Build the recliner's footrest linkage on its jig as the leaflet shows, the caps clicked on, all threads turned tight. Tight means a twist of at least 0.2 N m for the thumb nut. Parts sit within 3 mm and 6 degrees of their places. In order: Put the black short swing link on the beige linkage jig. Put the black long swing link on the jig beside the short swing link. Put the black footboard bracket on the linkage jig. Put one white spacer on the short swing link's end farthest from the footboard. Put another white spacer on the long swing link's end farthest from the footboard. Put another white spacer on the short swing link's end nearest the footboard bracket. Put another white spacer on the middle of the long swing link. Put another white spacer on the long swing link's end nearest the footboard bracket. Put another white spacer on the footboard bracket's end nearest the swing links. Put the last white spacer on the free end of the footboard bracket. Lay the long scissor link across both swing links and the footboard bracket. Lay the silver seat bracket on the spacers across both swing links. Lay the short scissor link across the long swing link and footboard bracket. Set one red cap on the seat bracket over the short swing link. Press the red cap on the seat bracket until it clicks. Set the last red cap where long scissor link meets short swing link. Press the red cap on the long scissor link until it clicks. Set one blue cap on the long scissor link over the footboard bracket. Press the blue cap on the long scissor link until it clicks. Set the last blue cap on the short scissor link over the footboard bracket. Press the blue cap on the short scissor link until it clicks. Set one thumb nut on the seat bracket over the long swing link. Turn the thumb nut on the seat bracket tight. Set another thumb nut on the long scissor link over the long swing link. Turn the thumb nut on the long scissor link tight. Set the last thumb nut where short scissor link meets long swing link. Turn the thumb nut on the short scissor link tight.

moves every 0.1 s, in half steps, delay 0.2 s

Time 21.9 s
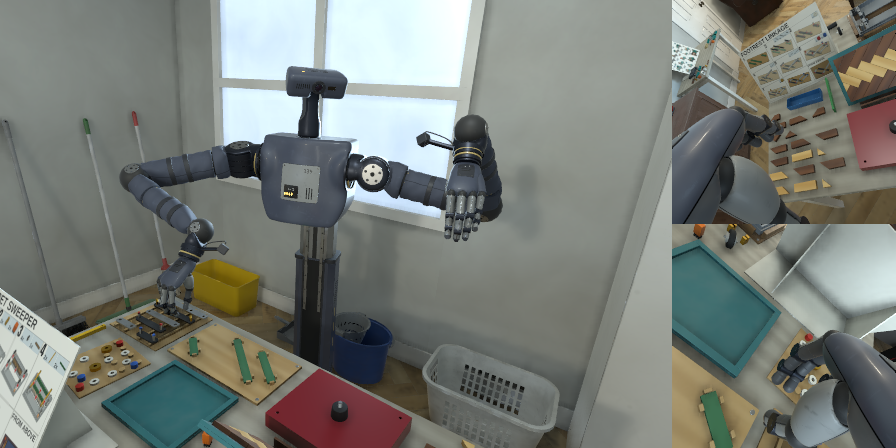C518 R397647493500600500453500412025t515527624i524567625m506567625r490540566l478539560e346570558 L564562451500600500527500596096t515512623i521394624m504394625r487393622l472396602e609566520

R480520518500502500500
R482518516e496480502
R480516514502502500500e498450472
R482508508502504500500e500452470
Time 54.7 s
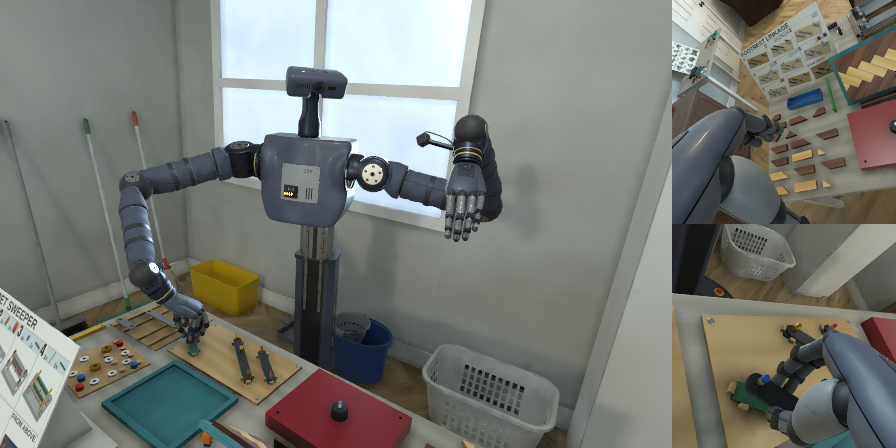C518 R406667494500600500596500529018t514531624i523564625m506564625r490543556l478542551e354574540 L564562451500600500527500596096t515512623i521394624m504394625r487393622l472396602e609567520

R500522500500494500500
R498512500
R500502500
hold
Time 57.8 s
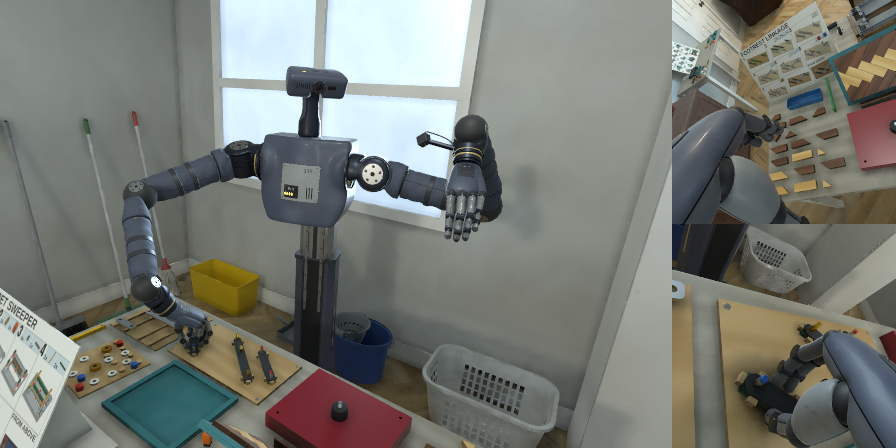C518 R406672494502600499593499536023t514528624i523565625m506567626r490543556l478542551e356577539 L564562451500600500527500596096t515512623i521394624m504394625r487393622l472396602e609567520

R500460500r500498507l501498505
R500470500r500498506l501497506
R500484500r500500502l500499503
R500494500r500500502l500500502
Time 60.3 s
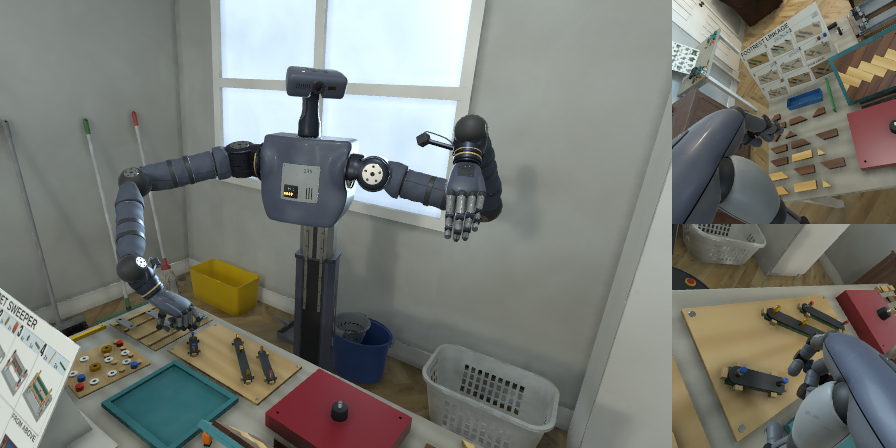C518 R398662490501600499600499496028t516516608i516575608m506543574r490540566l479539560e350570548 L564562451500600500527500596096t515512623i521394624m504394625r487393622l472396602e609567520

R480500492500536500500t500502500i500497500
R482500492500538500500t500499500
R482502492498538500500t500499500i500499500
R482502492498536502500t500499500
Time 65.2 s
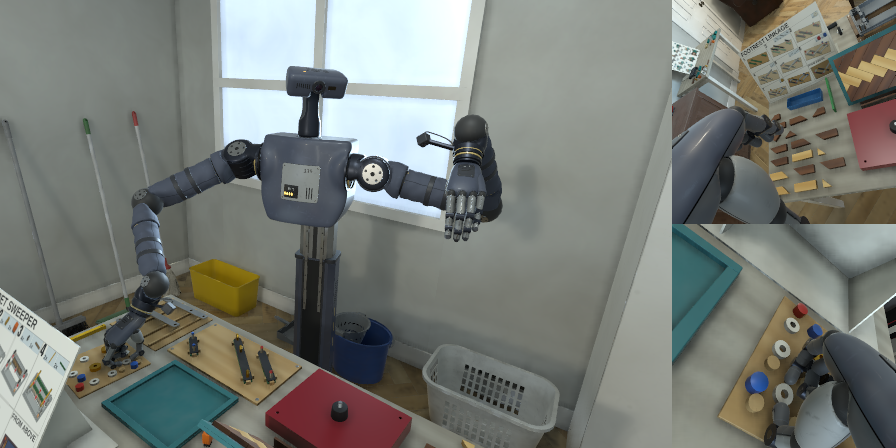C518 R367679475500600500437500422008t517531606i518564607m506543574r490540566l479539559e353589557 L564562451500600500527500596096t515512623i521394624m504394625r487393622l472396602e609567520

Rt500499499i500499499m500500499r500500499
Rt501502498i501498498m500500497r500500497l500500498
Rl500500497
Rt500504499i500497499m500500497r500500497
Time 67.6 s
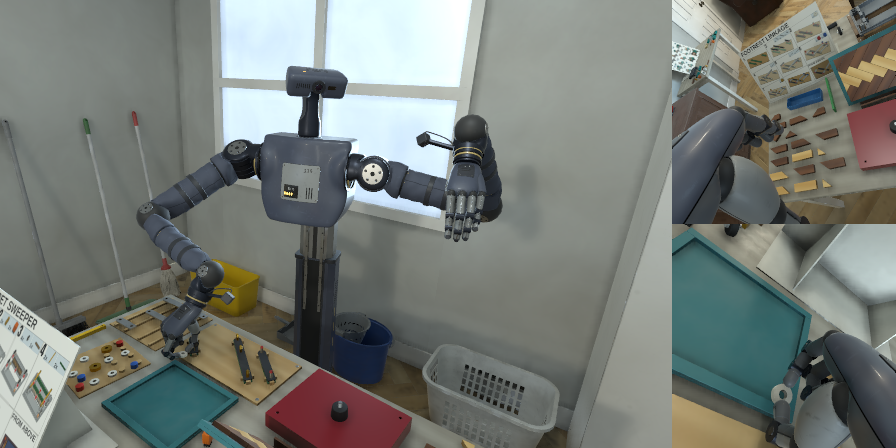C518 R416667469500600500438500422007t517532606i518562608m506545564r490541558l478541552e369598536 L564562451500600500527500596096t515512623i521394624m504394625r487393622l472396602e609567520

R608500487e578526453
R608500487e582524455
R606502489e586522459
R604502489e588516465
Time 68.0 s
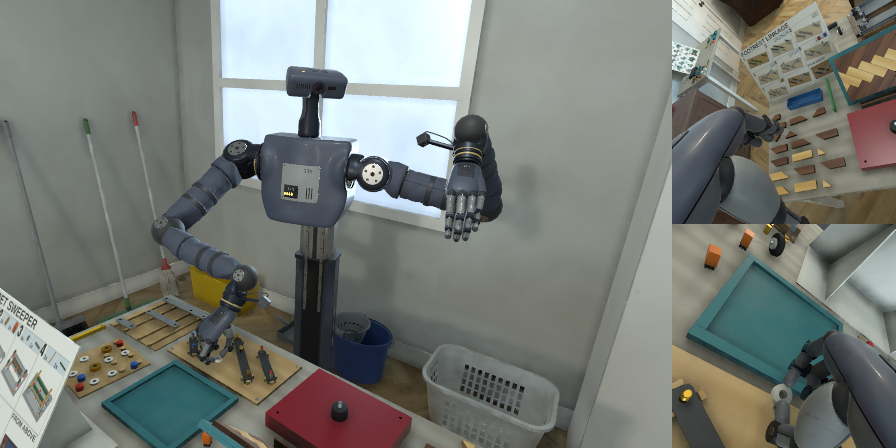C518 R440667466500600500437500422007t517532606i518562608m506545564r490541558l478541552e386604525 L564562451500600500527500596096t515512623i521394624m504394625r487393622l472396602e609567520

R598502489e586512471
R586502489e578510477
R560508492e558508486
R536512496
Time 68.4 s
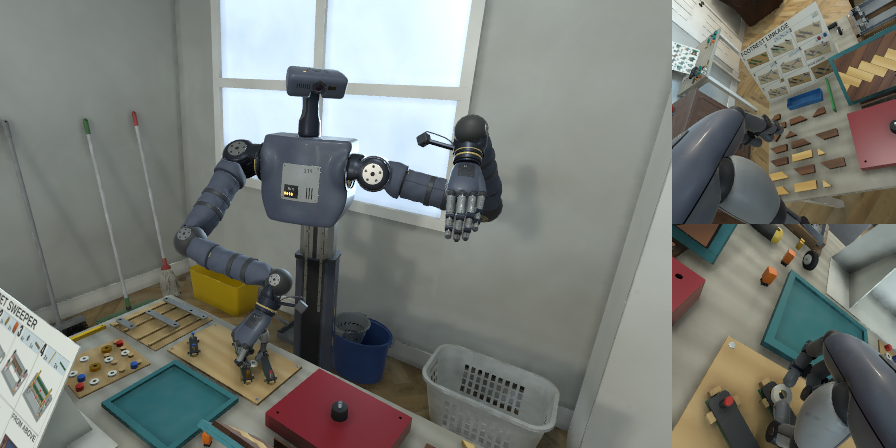C518 R461668464500600501437500422007t517532606i518562608m506545564r490541558l478541552e405607519 L564562451500600500527500596096t515512623i521394624m504394625r487393622l472396602e609567520

R516508498
hold
hold
hold
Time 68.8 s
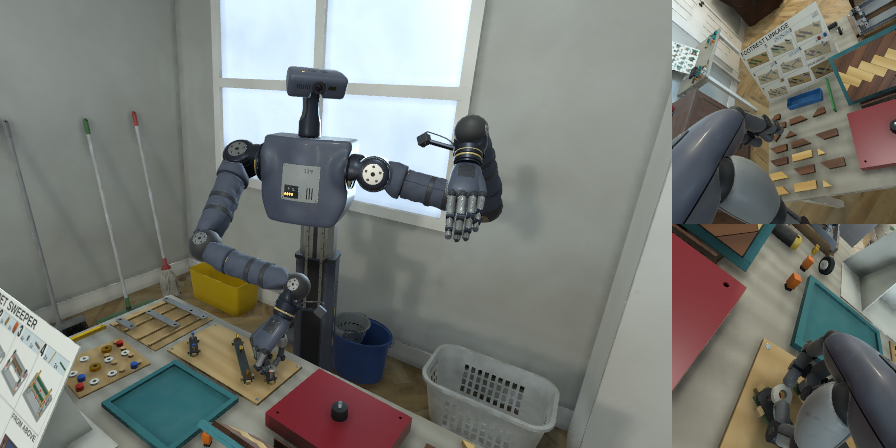C518 R466669463500600500437500422007t517532606i518562608m506545564r490541558l478541552e410608518 L564562451500600500527500596096t515512623i521394624m504394625r487393622l472396602e609567520

R498504500500500494500
R496506500502500490500
R496508502502500492500
R498508502
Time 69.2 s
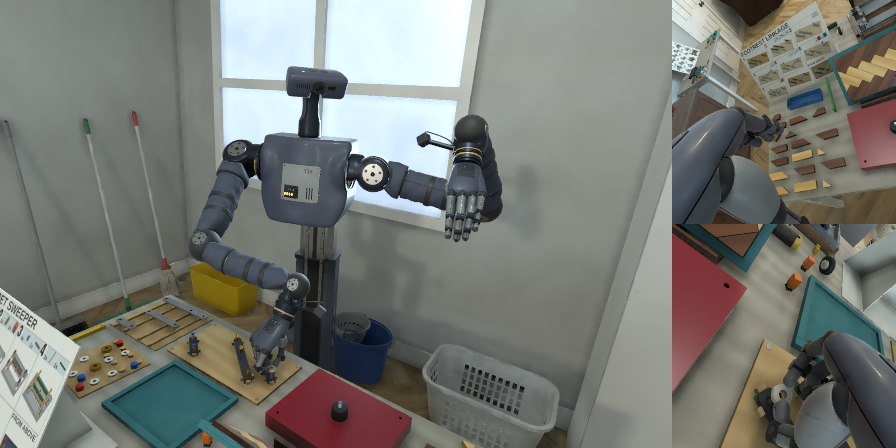C518 R466670463504600501437503422007t517532606i518562608m506545564r490541558l478541552e409608519 L564562451500600500527500596096t515512623i521394624m504394625r487393622l472396602e609567520

R500508500
R500510500
R500514500
R500516500
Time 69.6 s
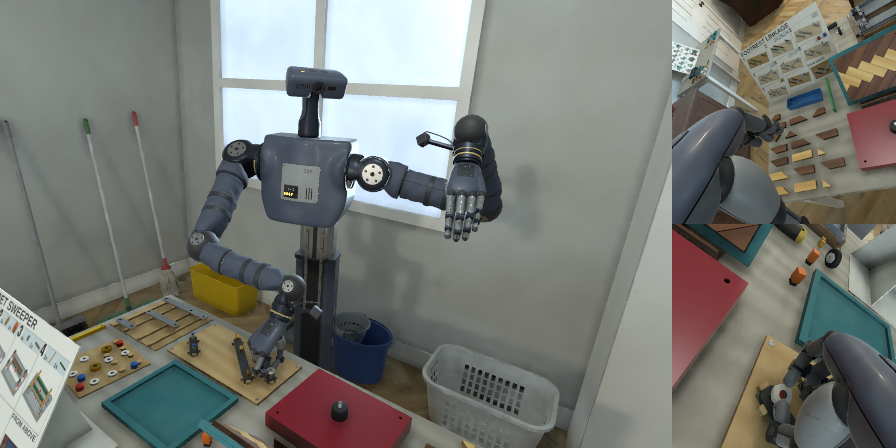C518 R466672463505600501438504422007t517532606i518562608m506545564r490541558l478541552e409609520 L564562451500600500527500596096t515512623i521394624m504394625r487393622l472396602e609567520

R500514500
R500512500
hold
hold
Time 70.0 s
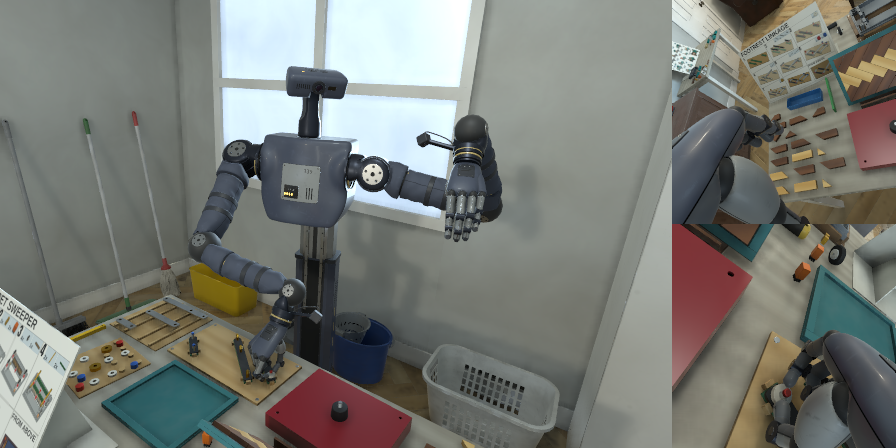C518 R466675463505600501438504422007t517532606i518562608m506545564r490541558l478541552e410610520 L564562451500600500527500596096t515512623i521394624m504394625r487393622l472396602e609567520

hold
Rt500502499i501495498r500501499
Rt500501500i500498499
Rt500499500i500501500r500499500
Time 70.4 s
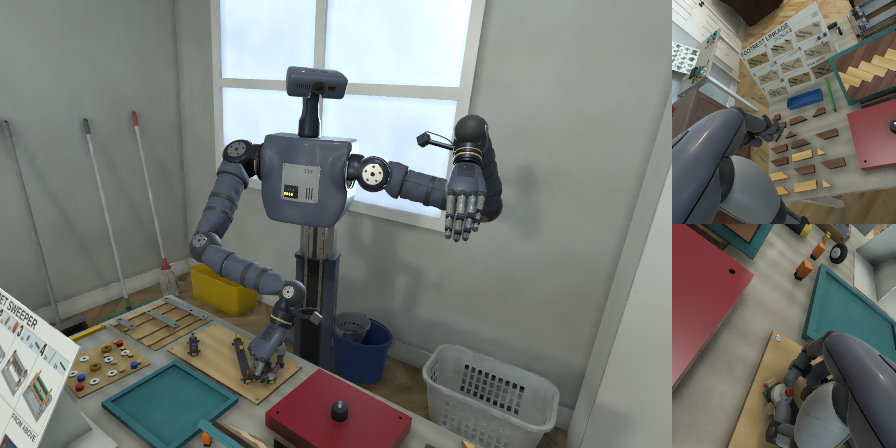C518 R466675463505600501438504422006t517532606i518562608m506545564r490542558l478541552e410610520 L564562451500600500527500596096t515512623i521394624m504394625r487393622l472396602e609567520

Rt500498500i500502500r500499501
Rt500496501i500503500
Rt500496500i500504500m500500501
Rt500496500i499504500m500499505r500500502l501498502
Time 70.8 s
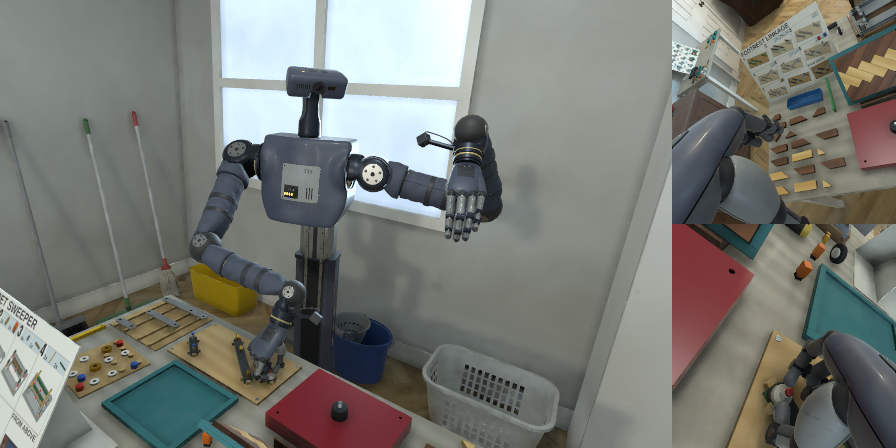C518 R466675463505600501438504422011t517529606i518564608m506545564r490541558l478541552e410610520 L564562451500600500527500596096t515512623i521394624m504394625r487393622l472396602e609567520

Rm500500506l501498503
Rm500500506r500499506l501498503
R500492500m500500505l500499505
R500478500r500500504l500500504
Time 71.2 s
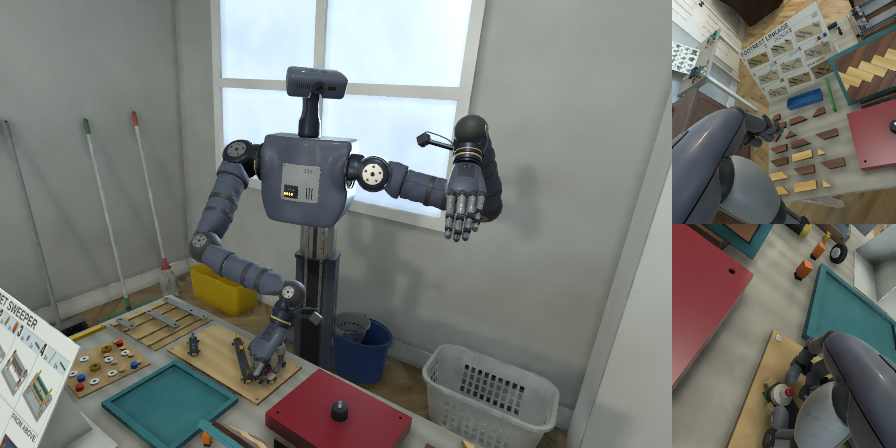C518 R466675463505600501438504422015t517526606i517568608m506544571r490540562l479539555e410610520 L564562451500600500527500596096t515512623i521394624m504394625r487393622l472396602e609567520

R492468500r500500502
R482466500m500500501r500500502l500500501e474484492
R458472500500498500500r500500501l500500501e456482498
R432482499500496500500e436484510
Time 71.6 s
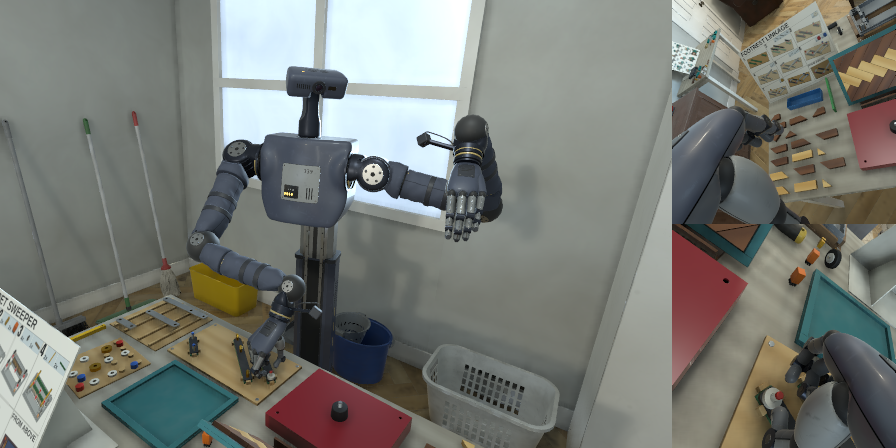C518 R464669463505600501438504422015t517526606i517568608m506544574r490540565l479539559e406608519 L564562451500600500527500596096t515512623i521394624m504394625r487393622l472396602e609567520

R412492499500494500500e422484519
R400498497500494502500e418480527
R396500497500494502500e418478531
R396500499500494500500e420476535
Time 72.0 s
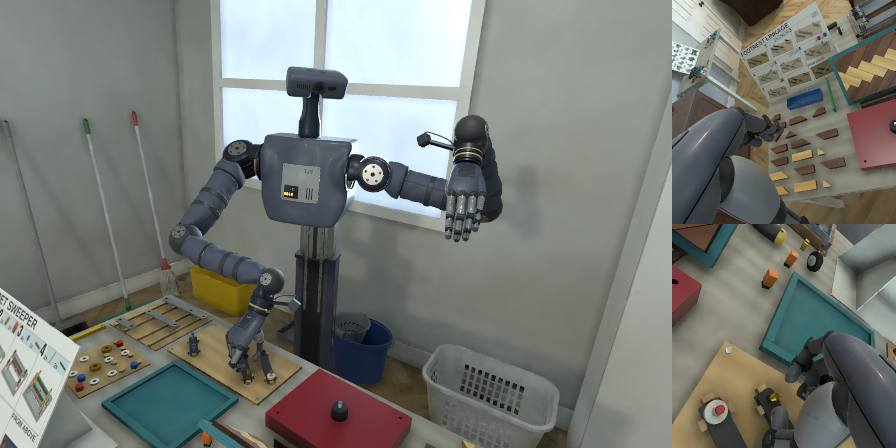C518 R446667463504600501441503420015t517526606i517568608m506544574r490540566l479539560e390604523 L564562451500600500527500596096t515512623i521394624m504394625r487393622l472396602e609567520

R398498499500494500500e426474539
R398498497500494502500e432472541
R396500499500494502500e436470542
R396500499500494502500e440470544
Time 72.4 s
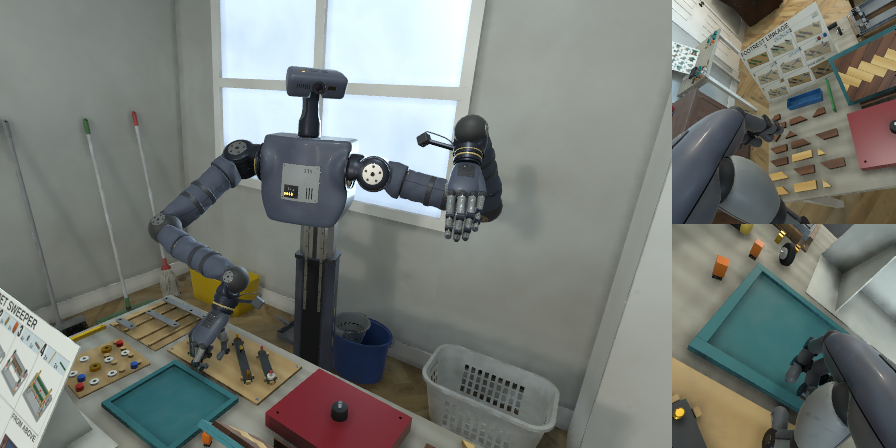C518 R424667462503600501444503417015t517526606i517568608m506544574r490540566l479539560e374598531 L564562451500600500527500596096t515512623i521394624m504394625r487393622l472396602e609567520

R396500499500494500500e446468544
R396500497498494500500e450466542
R396498497498492502500
R398500499500492502500
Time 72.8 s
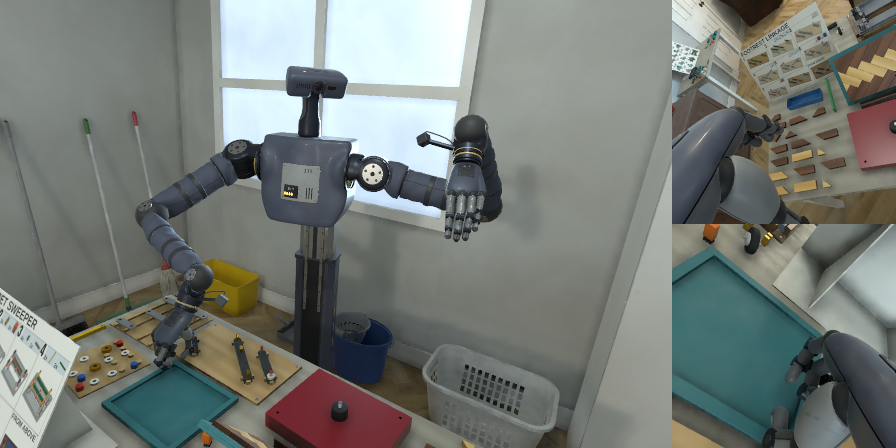C518 R398667462502600501449502414015t517526606i517568608m506544574r490540566l479539560e362591541 L564562451500600500527500596096t515512623i521394624m504394625r487393622l472396602e609567520

R396498499500494502500
R396498499500494502500
R396498497498494500500
R396500497498494500500e480472522
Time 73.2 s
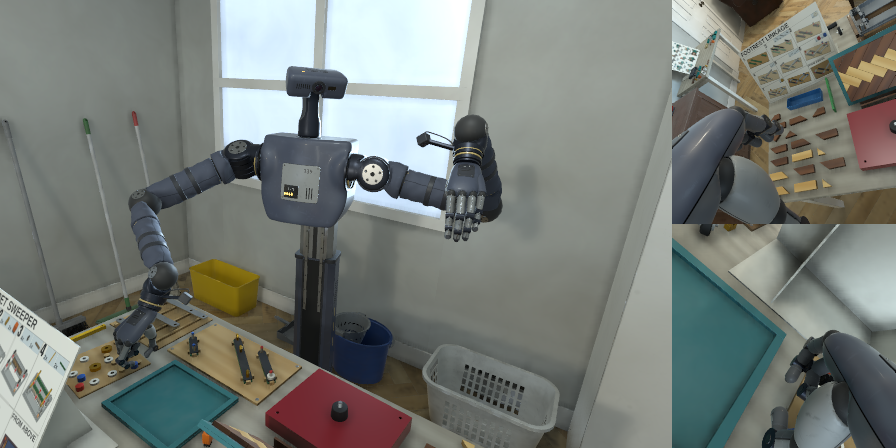C518 R378667461501600501453502412015t517526606i517568608m506544574r490540566l479539560e354586549 L564562451500600500527500596096t515512623i521394624m504394625r487393622l472396602e609567520

R396500499498494502500
R398498499498494502500
R404504499500496500500
R414510499500496500500
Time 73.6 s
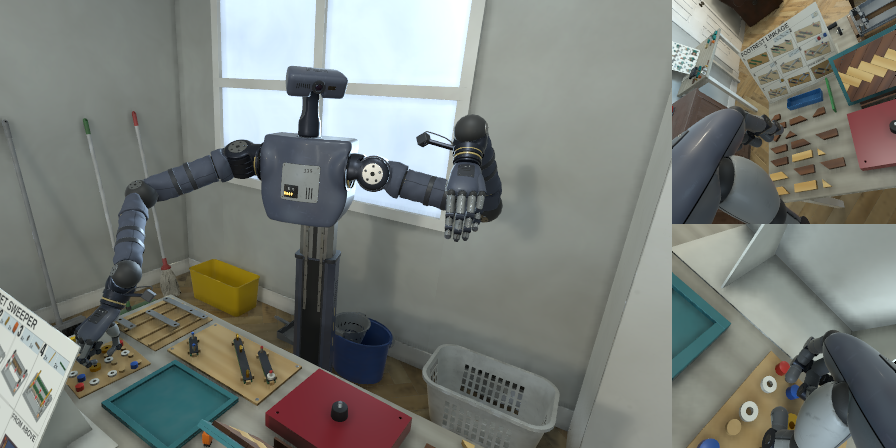C518 R355667461500600500458500409015t517526606i517568608m506544574r490540566l479539560e351581553 L564562451500600500527500596096t515512623i521394624m504394625r487393622l472396602e609567520

R436516500500496502500
R464522500
R486518498
R496510500
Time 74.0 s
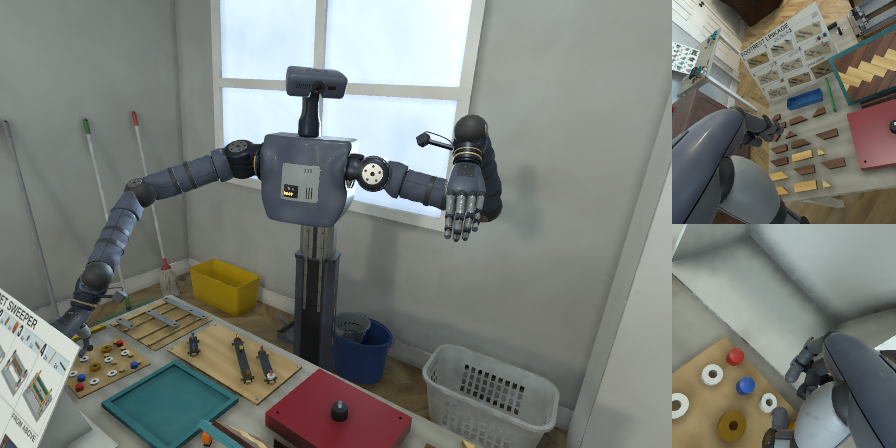C518 R341671461500600500460500408015t517526606i517568608m506544574r490540566l479539560e351581552 L564562451500600500527500596096t515512623i521394624m504394625r487393622l472396602e609567520

hold
hold
R500500500
R500508500498500500500
R502518500
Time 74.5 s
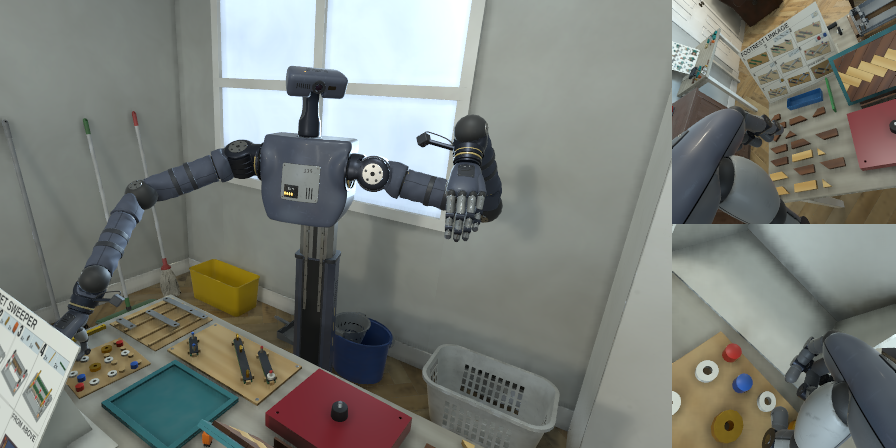C518 R340671461500600500460500408015t517526606i517568608m506544574r490540566l479539560e352581552 L564562451500600500527500596096t515512623i521394624m504394625r487393622l472396602e609567520

R502528500
R500534500
R500528500e508508488
R500518500
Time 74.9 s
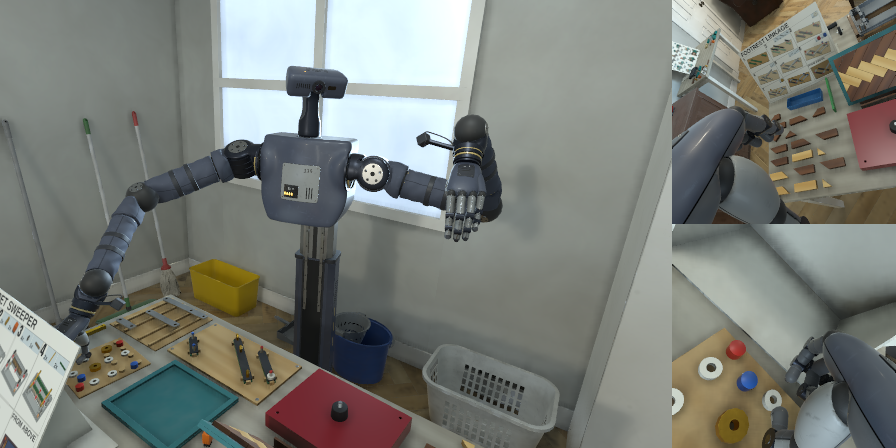C518 R341677461500600500460500408015t517526606i517568608m506544574r490540566l479539560e353585550 L564562451500600500527500596096t515512623i521394624m504394625r487393622l472396602e609567520

R498508500
hold
hold
Rt500504500i500496500
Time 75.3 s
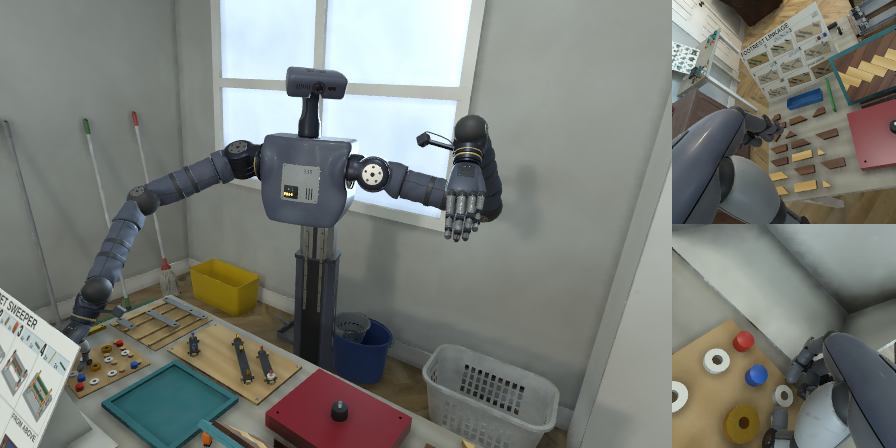C518 R340679460500600499460499408015t517526606i517568607m506544574r490540566l479539560e354585549 L564562451500600500527500596096t515512623i521394624m504394625r487393622l472396602e609567520

Rt500505500
Ri500495500
Ri500495500
Rt500502500
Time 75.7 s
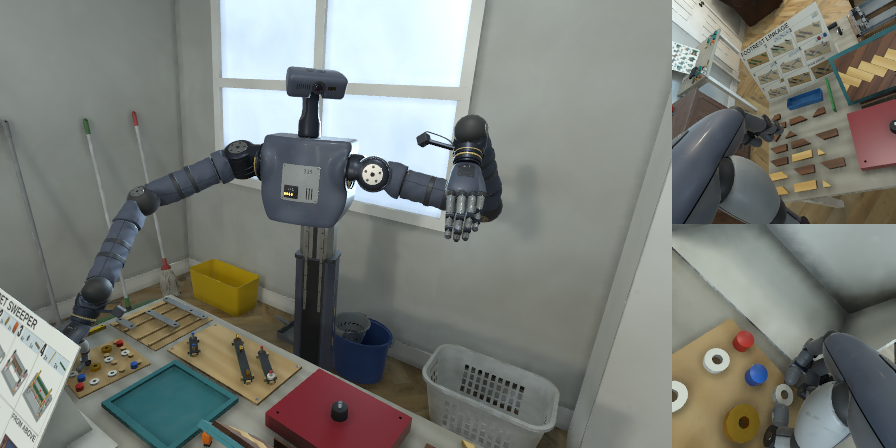C518 R340679460500600499460499408009t517530606i518564607m506544574r490540566l479539560e354585549 L564562451500600500527500596096t515512623i521394624m504394625r487393622l472396602e609567520

R500500502500498500500t500498500i500499500
Rt500500499i500498499m500500499r500500499l500500499
R500502500t500502498m500500497r500500497l501500497
Rt501504499i501496499
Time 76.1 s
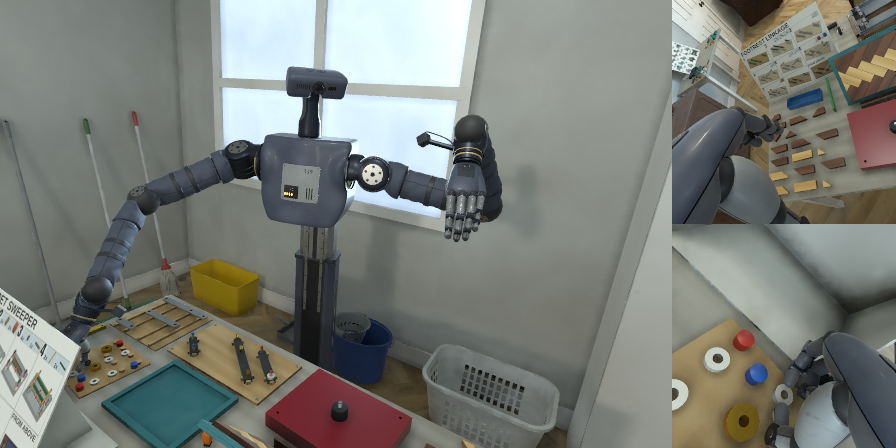C518 R340679461500600499461499408009t517529606i518562608m506544574r490540566l478539559e354585549 L564562451500600500527500596096t515512623i521394624m504394625r487393622l472396602e609567520

Rm500500497r500500497l501501497
Rt501503499m500500497r500500497l501500498
Rt500504499i500496499m500500497l500500498
Rm500500497r500500497l500500498
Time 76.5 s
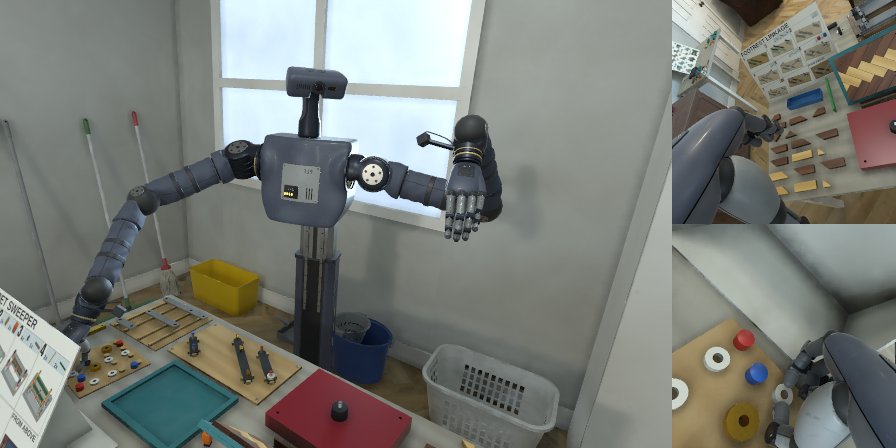C518 R341679461500600499461499408007t518531606i518561608m506544570r490540562l479540556e354585549 L564562451500600500527500596096t515512623i521394624m504394625r487393622l472396602e609567520

R500500500t500503499m500500497l500501498
R500494500
R500484500m500501498r500501498l500501499
R498476500
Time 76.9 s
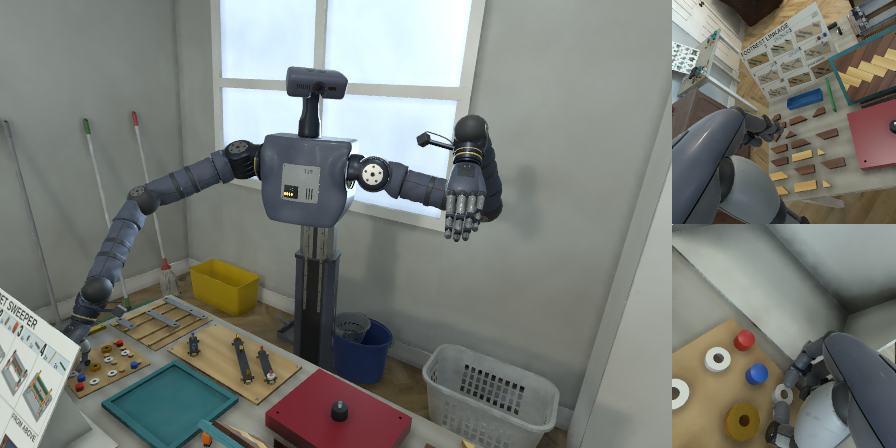C518 R341679461500600499461499408006t517531607i518561608m506544566r490540559l479540553e354585549 L564562451500600500527500596096t515512623i521394624m504394625r487393622l472396602e609567520

R502470500
R518460500i501496498m500500499r500502499l500501499
R536454500
R564464500
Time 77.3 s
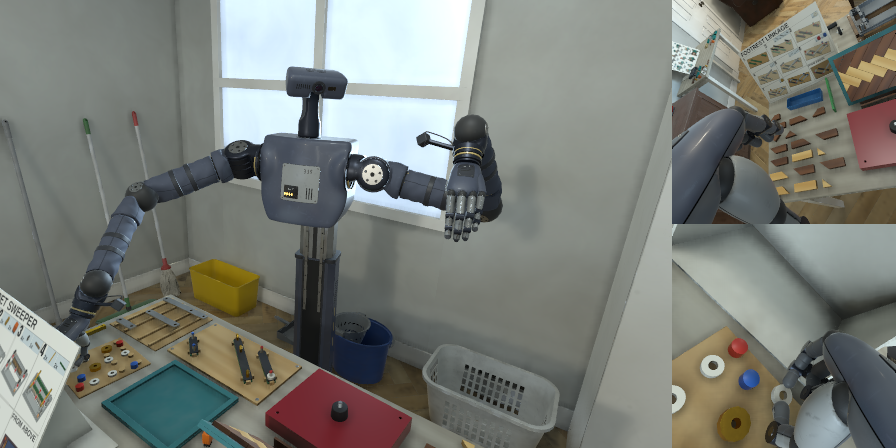C518 R342672461500600499460499408007t517531607i518561608m506545565r490541558l478541552e351581552 L564562451500600500527500596096t515512623i521394624m504394625r487393622l472396602e609567520

R588480501
R602492501
R606498501e510512486
R608502501
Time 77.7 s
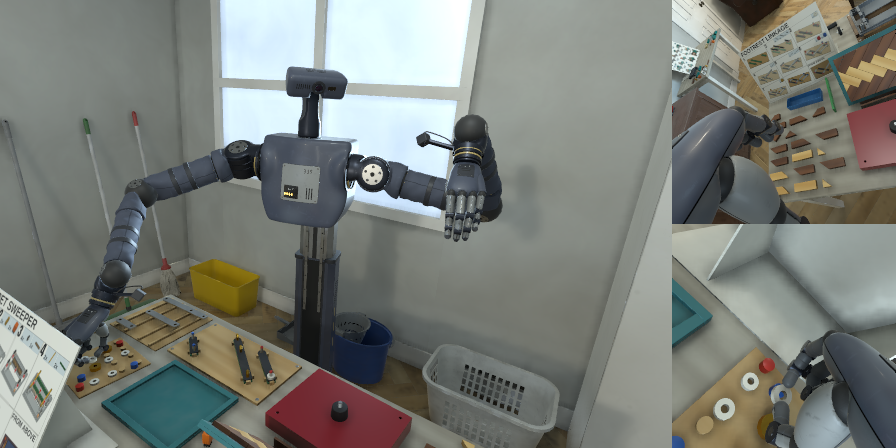C518 R362667461500600499460499408007t517531607i518561608m506545564r490543557l478542552e351582554 L564562451500600500527500596096t515512623i521394624m504394625r487393622l472396602e609567520

R608500501
R608502503
R608502503
R608500501e532526462
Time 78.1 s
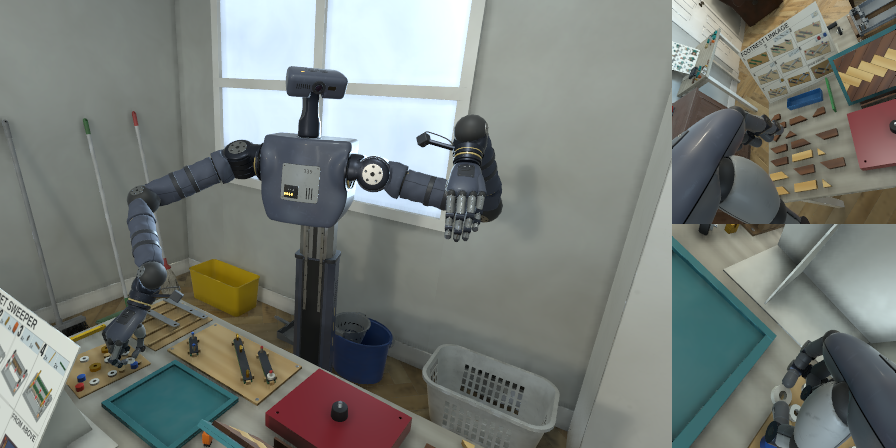C518 R383667461500600499460499408007t517531607i518561608m506545564r490543557l478542552e355587549 L564562451500600500527500596096t515512623i521394624m504394625r487393622l472396602e609567520

R608502501e536526458
R608502501e542528456
R608502503e548532456
R606500501e552532456
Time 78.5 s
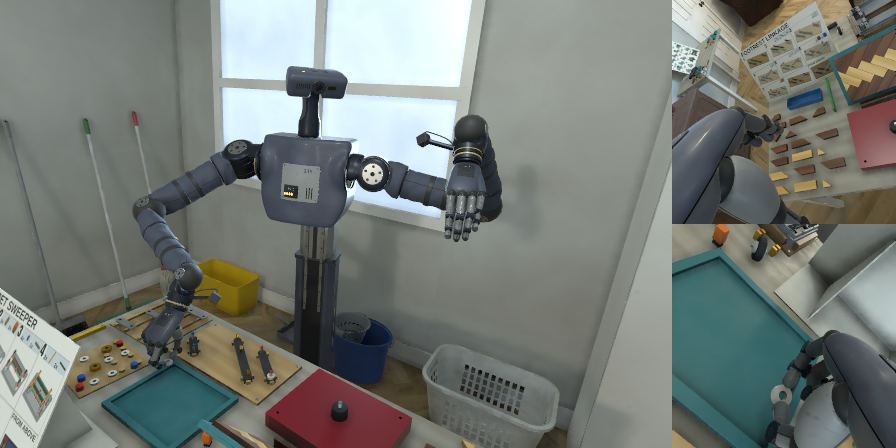C518 R407667462500600499460499408007t517531607i518561608m506545564r490543557l478542552e363593540 L564562451500600500527500596096t515512623i521394624m504394625r487393622l472396602e609567520

R606500501e558530456
R606500501e564530456
R606502503e568528459
R598502503e568526465
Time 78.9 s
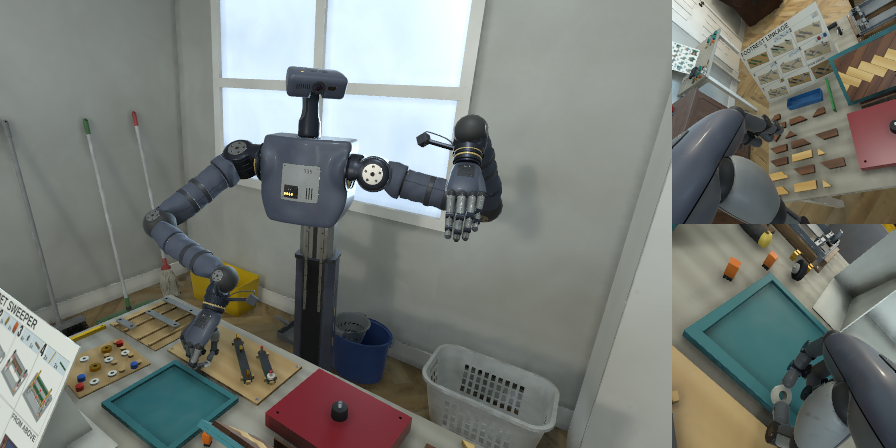C518 R431667462500600499460499408007t517531607i518561608m506545564r490543557l478542552e376600531 L564562451500600500527500596096t515512623i521394624m504394625r487393622l472396602e609567520

R586502501e564520470
R560510500e548516480
R536514502
R516510502
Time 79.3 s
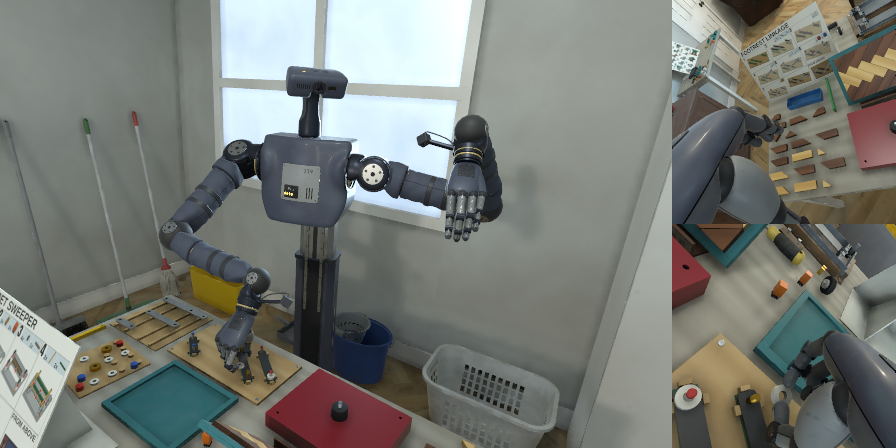C518 R449668462500600499460499408007t517531607i518561608m506545564r490543557l478542552e389605524 L565562451500600500527500596096t515512623i521394624m504394625r487393622l472396602e609567520

hold
hold
hold
R498502498504500498500
R498504498508500496500
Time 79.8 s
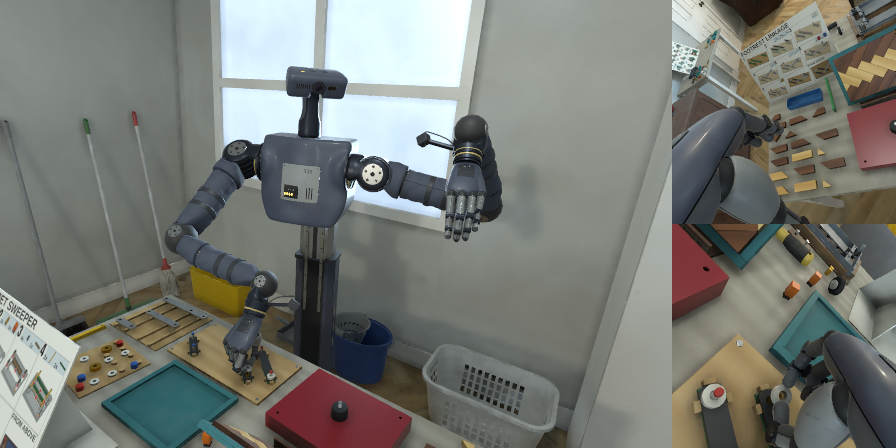C518 R451670462500600499461499408007t517531607i518561608m506545564r490543557l478542552e391606524 L564562451500600500527500596096t515512623i521394624m504394625r487393622l472396602e609567520

R498504498506500496500
R498506500
R498510500
R500512500
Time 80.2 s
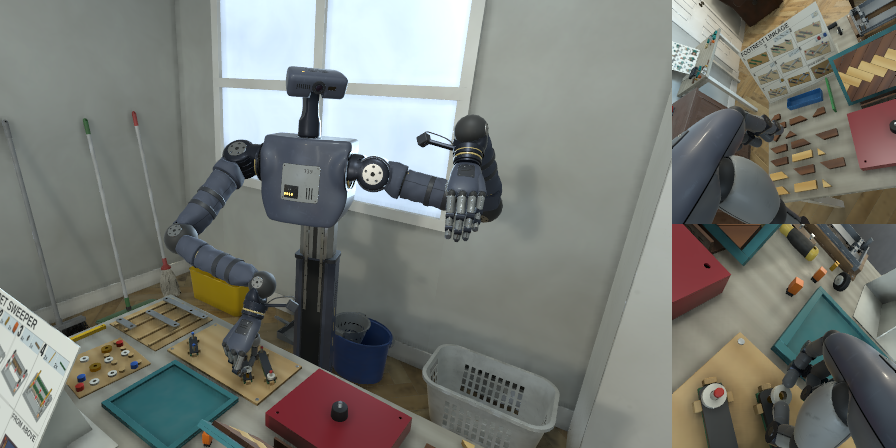C518 R451670462502600503461504408007t517531607i518561608m506545564r490543557l478542552e391606524 L564562451500600500527500596096t515512623i521394624m504394625r487393622l472396602e609567520

R500512500
R500514502
R500514502
R500518502
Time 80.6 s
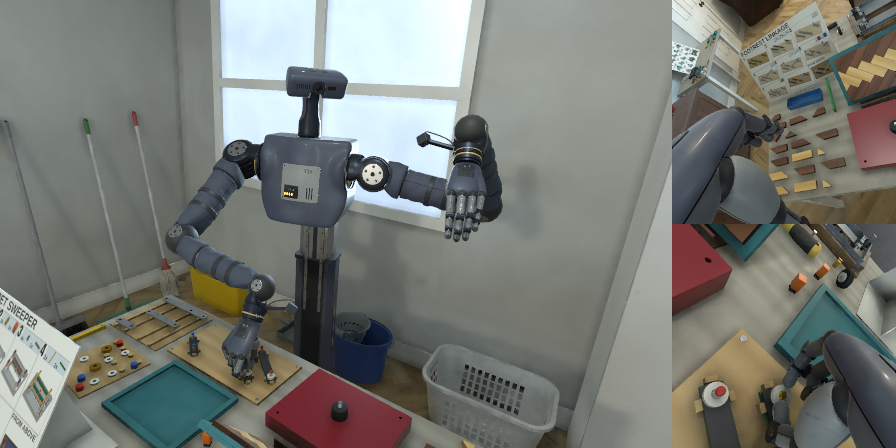C518 R451673462502600503461504408007t517531606i518561608m506545564r490543557l478542552e391606525 L564562451500600500527500596096t515512623i521394624m504394625r487393622l472396602e609567520

R498518500
hold
hold
hold
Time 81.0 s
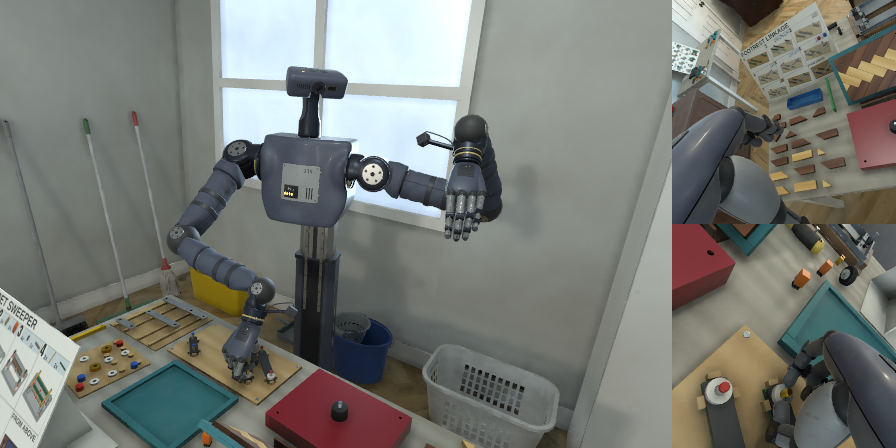C518 R451675462502600503461504408007t517531606i518562608m506545564r490543557l478542552e392607525 L564562451500600500527500596096t515512623i521394624m504394625r487393622l472396602e609567520

Rt501502499i500497499
Rt500501500i500499500
Rt500499500i500501500
Rt500497501i500502500
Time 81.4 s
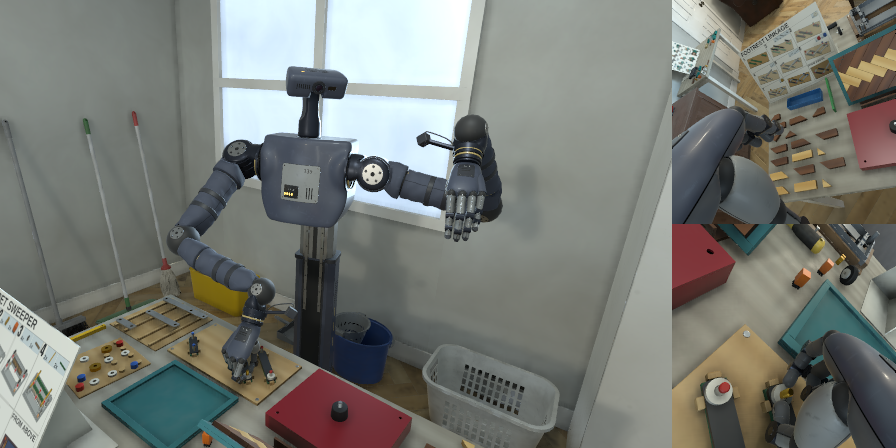C518 R451675462502600503461504408007t518531607i518562608m506545564r490543557l478542552e392607525 L564562451500600500527500596096t515512623i521394624m504394625r487393622l472396602e609567520

Rt500496501i500504500
Rt500495500i500505500
Ri499504500m500499504r500500503l500500502
Rm500500506r500500504l500498505
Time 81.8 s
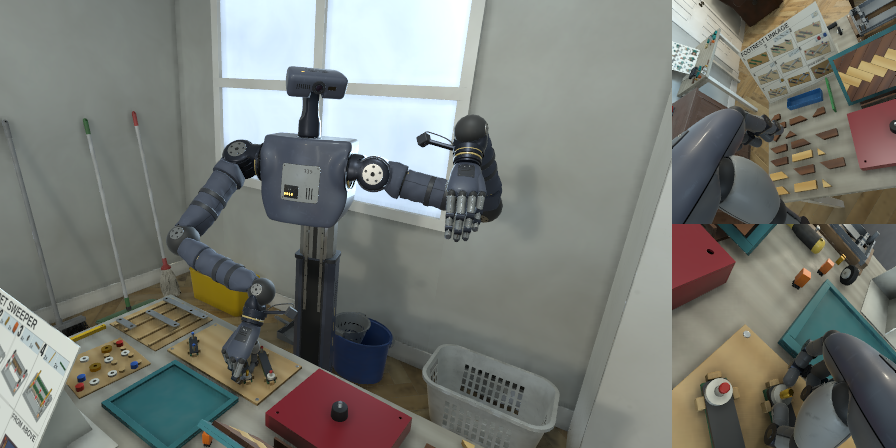C518 R451675462502600503461504408012t518528607i518565608m506545564r490543557l478542552e392607525 L564562451500600500527500596096t515512623i521394624m504394625r487393622l472396602e609567520

R500496500m500500506r500500504l500499504
R500484500m500500506r500497504
R498472500r500498504l500500502
R488468500e484482494
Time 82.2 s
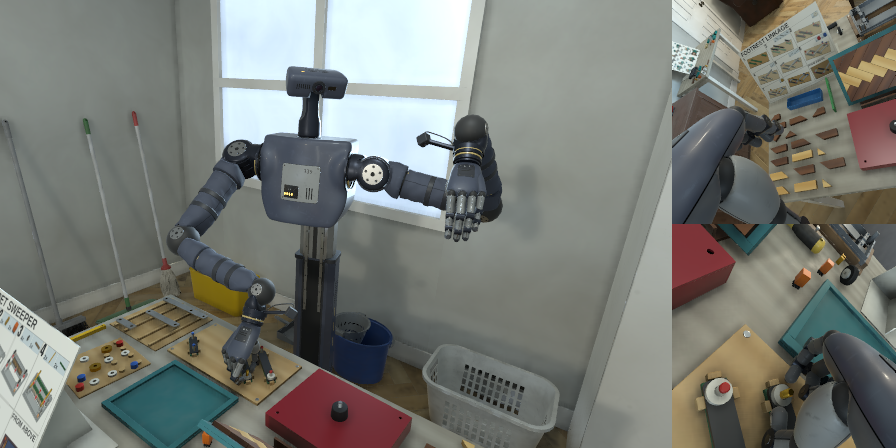C518 R451675462502600503461504408016t518525607i517568608m506544570r490542561l478540556e392607525 L564562451500600500527500596096t515512623i521394624m504394625r487393622l472396602e609567520

R474468498m500500501r500500502
R446476496500496500500l501500501
R420488495500492500500r500500501l501499502
R404494491500490500500e430470531
